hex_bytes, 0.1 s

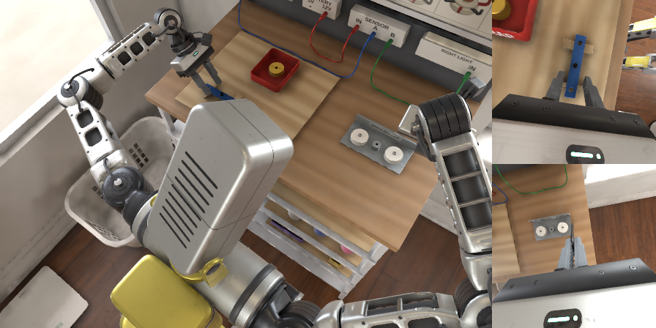R 313 674 402, 29 89 36, 83 -4 -56, 4. L -156 859 716, 43 84 -32, -60 0 -80, 36. Base. Camera 901, -6 88 47, 100 7 0

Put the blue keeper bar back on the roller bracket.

800800800800800800FFF8077FB856800800800AB7800800800
